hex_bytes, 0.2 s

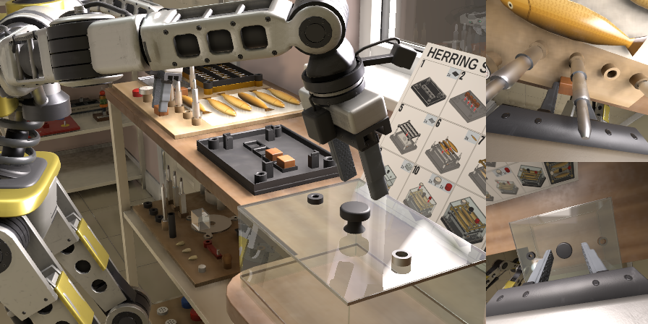R 134 336 783, 27 95 14, 44 0 -90, 55. L -223 502 1667, -19 98 -10, 50 0 -87, 31. Base. Camera 539, -1 37 93, 100 3 0

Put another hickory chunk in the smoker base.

8008008008008008008087C588A712800800800CF7800800800
